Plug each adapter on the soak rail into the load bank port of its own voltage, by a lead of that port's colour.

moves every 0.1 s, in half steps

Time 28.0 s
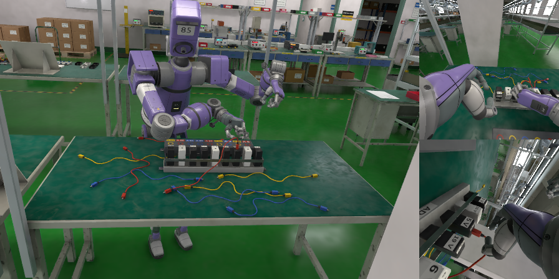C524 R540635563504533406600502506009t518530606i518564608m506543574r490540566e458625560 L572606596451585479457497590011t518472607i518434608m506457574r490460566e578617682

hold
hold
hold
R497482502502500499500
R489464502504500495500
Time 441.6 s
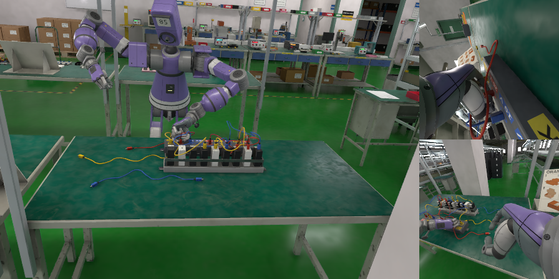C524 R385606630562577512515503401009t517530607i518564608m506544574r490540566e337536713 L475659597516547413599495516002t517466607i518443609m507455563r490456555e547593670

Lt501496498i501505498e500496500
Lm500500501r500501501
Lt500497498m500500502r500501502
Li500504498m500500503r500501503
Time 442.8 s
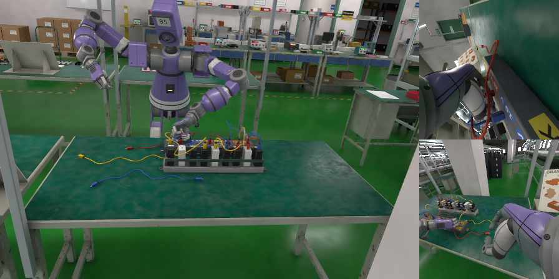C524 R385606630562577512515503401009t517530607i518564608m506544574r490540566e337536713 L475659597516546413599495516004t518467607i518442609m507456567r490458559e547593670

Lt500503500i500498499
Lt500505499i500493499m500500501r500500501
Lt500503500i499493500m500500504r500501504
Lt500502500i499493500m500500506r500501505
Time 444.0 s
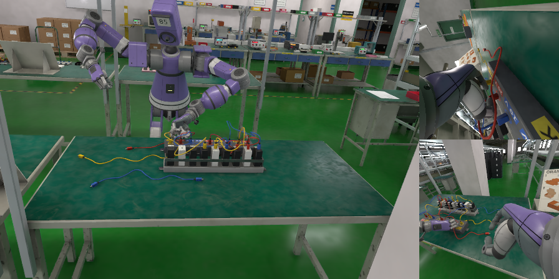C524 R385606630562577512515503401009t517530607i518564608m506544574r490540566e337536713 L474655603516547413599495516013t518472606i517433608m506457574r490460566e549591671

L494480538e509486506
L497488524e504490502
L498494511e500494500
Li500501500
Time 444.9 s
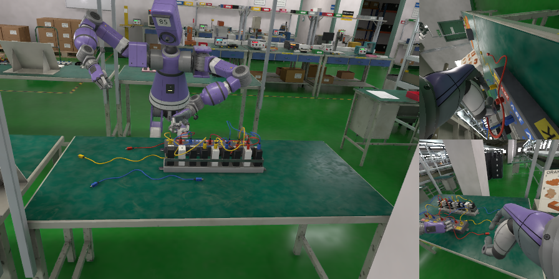C524 R385606630562577512516502401009t517530607i518564608m506544574r490540566e337537713 L473651609516547413599495516009t518470606i517435608m506457574r490460566e551588673

R491494494483490507500t500499500 L513444513504494509500
R488494493478486507500 L519432514509490513500
R487494492475482509500 L522432512513484520500e528454532
R486494490473480510500 L524440511514482524500e524460532
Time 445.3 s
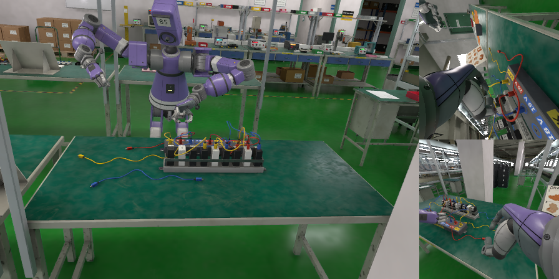C524 R382605628557582505526488404011t517529607i517565608m506544574r490540566e333542715 L477638612518554417597504523009t518470606i517435608m506457574r490460566e556580679

R486494490473480510500 L523450509515482526500
R487496492474480512500 L522458507515480526500
R486496490476480514500 L522462507515480526500
R486496490476480514500 L522466507516480525500
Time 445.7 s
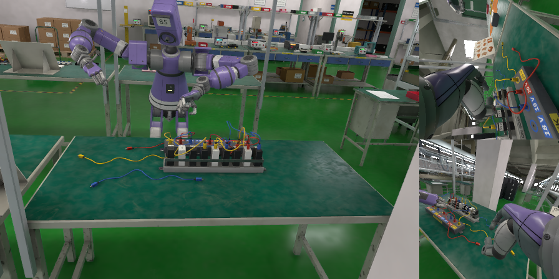C524 R379604626549587497542473414011t517529607i517565608m506544574r490540566e330548716 L482628614517566427590520538009t518470606i517435608m506457574r490460566e561575686

R486496490474478515500 L523468506516480525500
R487498492475478516500 L523472506516480525500
R487498492478480517500 L522474507516480525500
R486496493479480519500 L523474506516482525500
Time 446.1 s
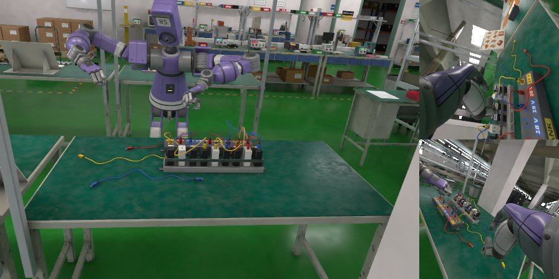C524 R376603623539591487559464428011t517529607i517565608m506544574r490540566e327553716 L487622616513577438578530555009t518470606i517435608m506457574r490460566e564573692

R486498493478480521500 L524476508516482525500
R487500492478480521500 L524478508516480525500
R487500492482480519500 L524480508516480525500
R486500493484482520500 L527480509518480527500
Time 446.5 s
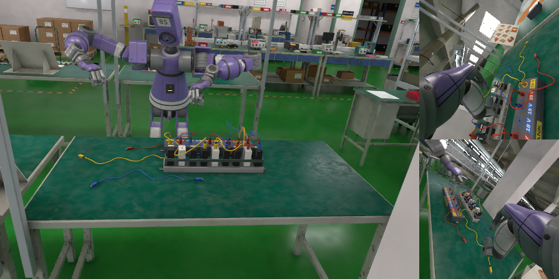C524 R372603621528593478575464444011t517529607i517565608m506544574r490540566e326556714 L492618618505586450562536569009t518470606i517435608m506457574r490460566e567572699

R489500495486486519500 L527482509518480527500
R493500497490490514500 L527482509516480525500e511496531
R493500497494492509500 L529484512518480524500e509494532
R496502498497496507500 L529486512518482524500
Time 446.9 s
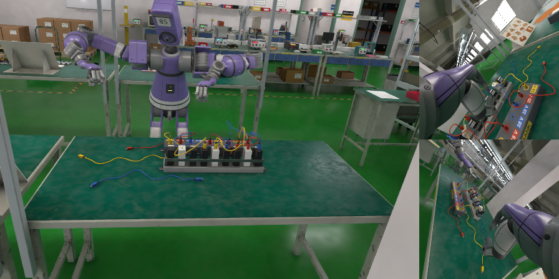C524 R370603620520594472583469454011t517529607i517565608m506544574r490540566e326556714 L498614621494592462544537582009t518470606i517435608m506457574r490460566e570571706

R499500498498498504500 L532486512518482524500
R500498500 L533486514518480524500
L533488514519480521500
L534488516519480521500
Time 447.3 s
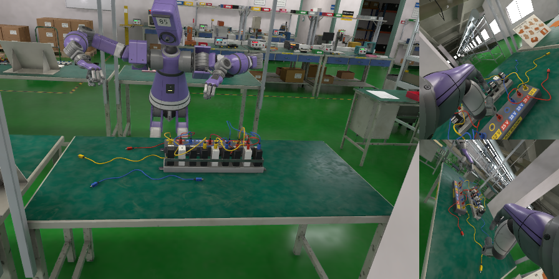C524 R370603620518594471584470455011t517529607i517565608m506544574r490540566e326556714 L504611625482595474524530592009t518470606i517435608m506457574r490460566e572573714

L538488518518480524500
L539490520518480524500
L541490523519480521500
L545490525520480520500
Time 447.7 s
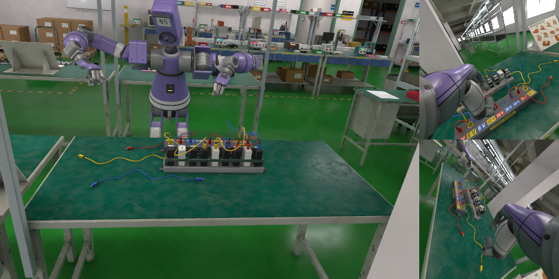C524 R370603620519594471584470455011t517529607i517565608m506544574r490540566e326556714 L513609629468593483505519598009t518470606i517435608m506457574r490460566e573577722

L551492531520478520500
L556494538519478518500
L560494544518478517500
L561496546518480512500
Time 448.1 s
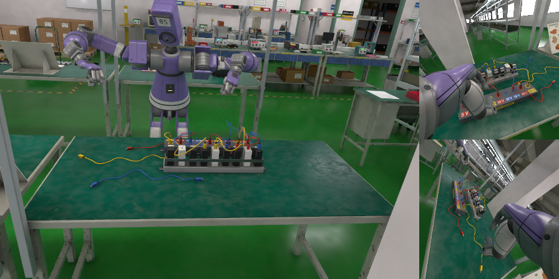C524 R370603620519594471584470455011t517529607i517565608m506544574r490540566e326556714 L524607638457590490486504599009t518470606i517435608m506457574r490460566e573583733

L554498541513484506500
L547500536509488503500
L532502527506492501500
L520504516504494499500
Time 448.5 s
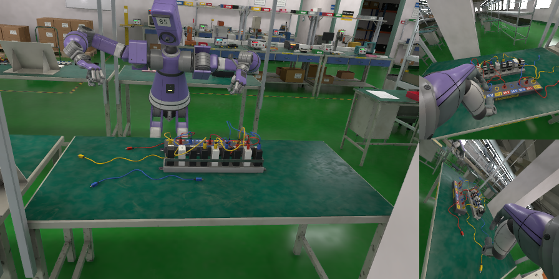C524 R370603620519594471584470455011t517529607i517565608m506544574r490540566e326556714 L534607646454589492477497597009t518470606i517435608m506457574r490460566e572588742

L510502508502498499500
hold
hold
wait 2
B501500500
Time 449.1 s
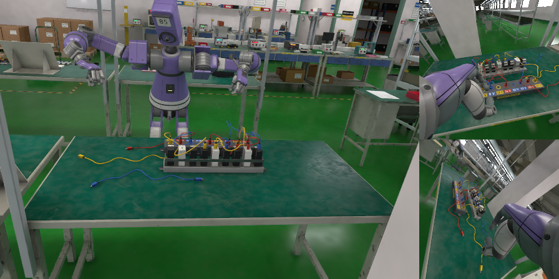C524 R370603620518594471584470455011t517529607i517565608m506544574r490540566e326556714 L535607647455589492476496597009t518470606i517435608m506457574r490460566e572589743

B506503500
B514509500
B524517500
B534523500
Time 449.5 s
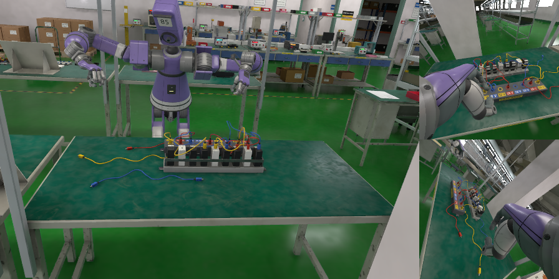C524 R373603615519594471584469455011t517529607i517565608m506544574r490540566e330556708 L539607642455589492476496597009t518470606i517435608m506457574r490460566e576589737

B542528500
B547531500
B550533500
B550533499
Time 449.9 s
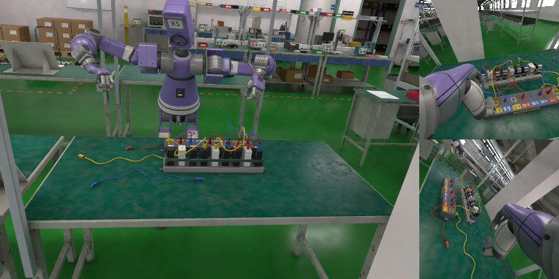C524 R390603596519594471584470455011t517529607i517565608m506544574r490540566e346556690 L555607623455589492476496597009t518470606i517435608m506457574r490460566e592589719

B549532499
L498500501 B546530500
B542527500
B535523500
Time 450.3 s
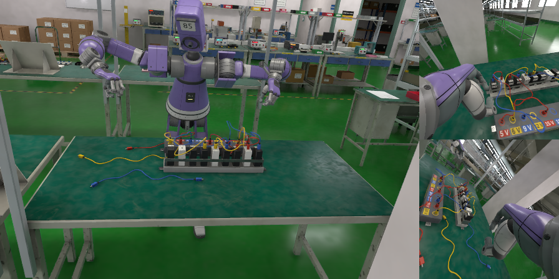C524 R405603577518594471584470455011t517529607i517565608m506544574r490540566e362556671 L571607604455589492476496597009t518470606i517435608m506457574r490460566e608589700

B526517500
B516510500
hold
hold
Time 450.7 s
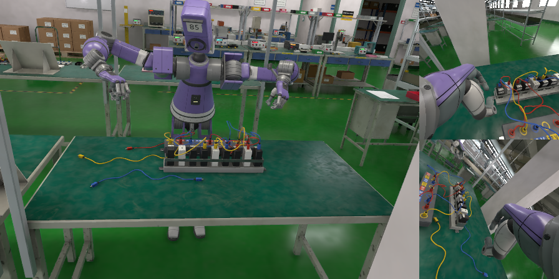C524 R412603569518594472584470455011t517529607i517565608m506544574r490540566e368556663 L577607596454589493476496597009t518470606i517435608m506457574r490460566e614589692

hold
hold
hold
hold
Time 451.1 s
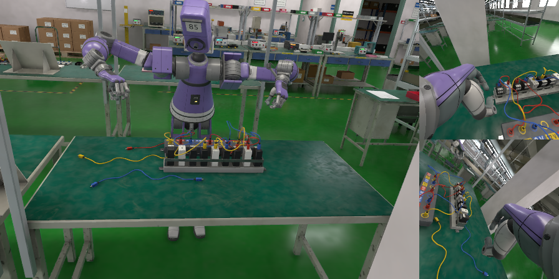C524 R411603570518594471584470455011t517529607i517565608m506544574r490540566e367556664 L577607597455589492476496597009t518470606i517435608m506457574r490460566e613589692

hold
hold
R497500499498496504500
R495500496495492511500
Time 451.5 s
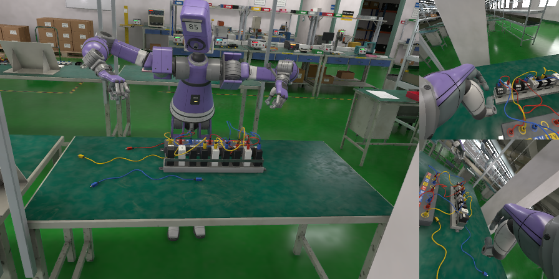C524 R411603570518594471585470456011t517529607i517565608m506544574r490540566e368556664 L577607597455589492476496597009t518470606i517435608m506457574r490460566e614589692

R491502494491488515500
R489504495488486522500
R486504493487484528500
R486504493488482529500
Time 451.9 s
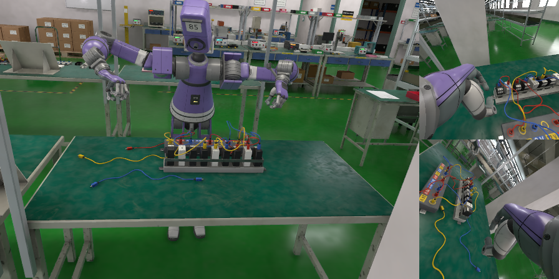C524 R408604568506593464593482467011t517529607i517565608m506544574r490540566e368555662 L577607597455589492476496597009t518470606i517435608m506457574r490460566e614589692

R484506494491480530500
R483506492492480532500
R483506492493482533500
R484508494496482534500
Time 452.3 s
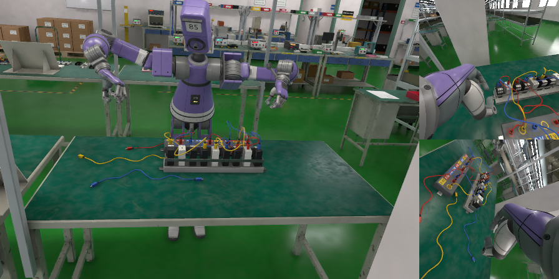C524 R403605566489590458598503482011t517529607i517565608m506544574r490540566e369552659 L577607597455589492476496597009t518470606i517435608m506457574r490460566e614589692

R484510494499482532500
R483510492502482532500
R483512492503482534500
R482514495506482534500
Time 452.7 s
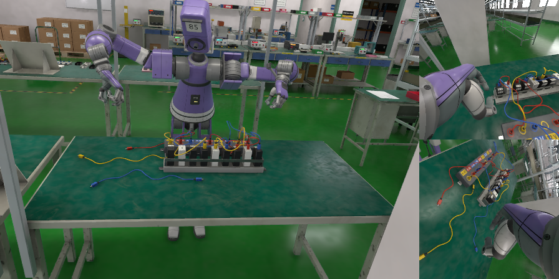C524 R399607565473586456596528496011t517529607i517565608m506544574r490540566e373546654 L577607597455589492476496597009t518470606i517435608m506457574r490460566e614589692

R482514495509482532500
R482514495513482530500
R482518495514482529500
R483518497516482528500
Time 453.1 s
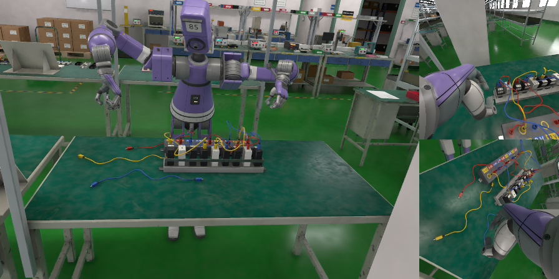C524 R394610564459582459586549513011t517529607i517565608m506544574r490540566e379540646 L577607597455589492476496597009t518470606i517435608m506457574r490460566e614589692

R483520497519480526500
R483520497521480525500
R483522497523480523500
R484522498523480521500
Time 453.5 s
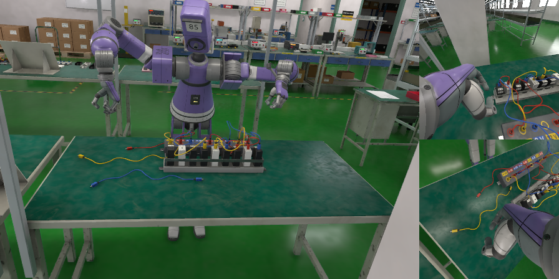C524 R390615563450579464572561534011t517529607i517565608m506544574r490540566e385537636 L577607597455589492476496597009t518470606i517435608m506457574r490460566e614589692

R484522498524478518500
R484524498525478517500
R483526499527478516500e520518454
R486526500528478513500e509530458
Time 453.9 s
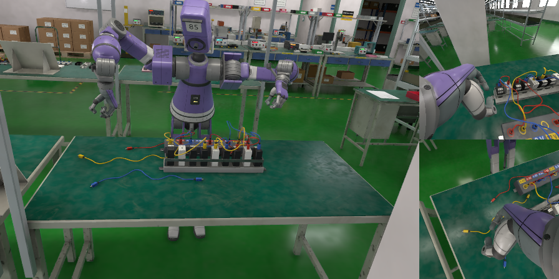C524 R387620563445578471556560557011t517529607i517565608m506544574r490540566e391539626 L577607597455589492476496597009t518470606i517435608m506457574r490460566e614589692

R484530501528478510500e510532457
R484532501528478510500e510534460
R486532500529478507500e510538460
R484534501529478505500e512538461
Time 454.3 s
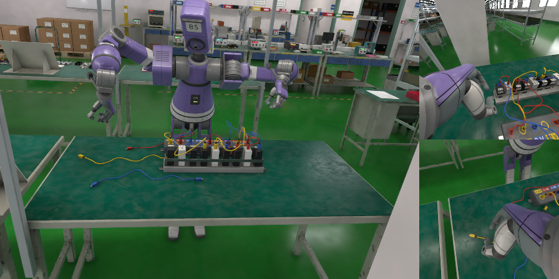C524 R383627564444580479541548578011t517529607i517565608m506544574r490540566e393547617 L577607597455589492476496597009t518470606i517435608m506457574r490460566e614589692

R483536499528476503500e510540465
R484540501530476502500e510546465
R482544502530478502500
R482550502529478500500
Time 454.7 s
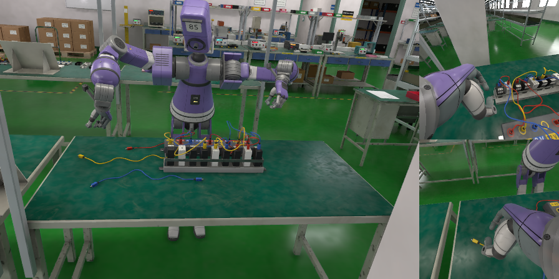C524 R379636564446583488525529592011t517529607i517565608m506544574r490540566e396556609 L577607597455589492476496597009t518470606i517435608m506457574r490460566e614589692

R479558502529476497500
R479566502528478496500
R478574503526482495500
R478580503521484496500
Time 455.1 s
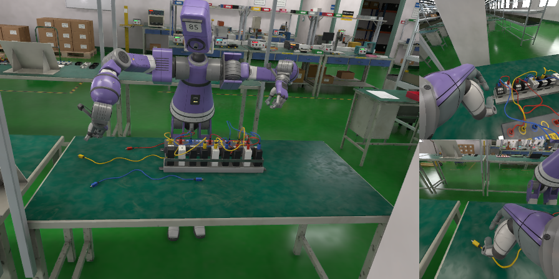C524 R375650565450586498510508599011t517529607i517565608m506544574r490540566e401569601 L577607597455589492476496597009t518470606i517435608m506457574r490460566e614589692

R481576503514488496500
R486560500508494497500
R491542501
R496526501500498500500
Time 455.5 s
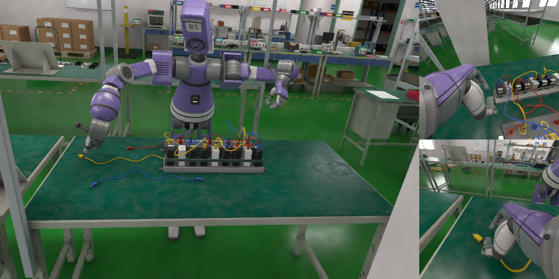C524 R372664566452587503505499600011t517529607i517565608m506544574r490540566e405582597 L577607597455589492476496597009t518470606i517435608m506457574r490460566e614589692

R497512499
hold
hold
hold
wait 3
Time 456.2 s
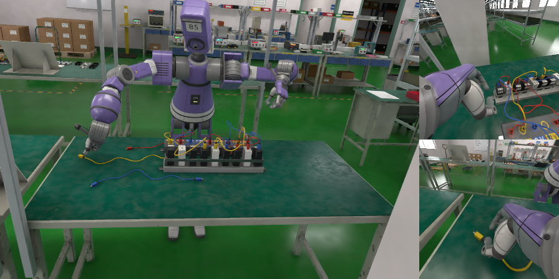C524 R371665566451587502504500600011t517529607i517565608m506544574r490540566e405583597 L577607597455589492476496597009t518470606i517435608m506457574r490460566e614589692

R501482504
R503462508498502501500
R507446522494506502500
R511438538491512501500e451424539
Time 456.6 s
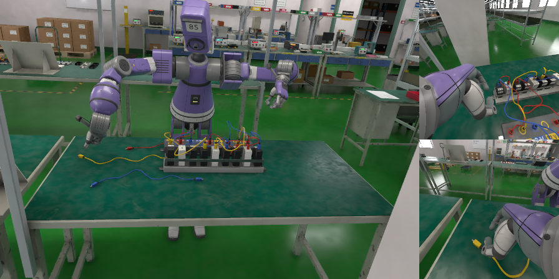C524 R372656569451587501507503600011t517529607i517565608m506544574r490540566e401575600 L577607597455589492476496597009t518470606i517435608m506457574r490460566e614589692

R512446552492520498500
R509464554493526497500
R501482545499526498500
R497498528503522498500
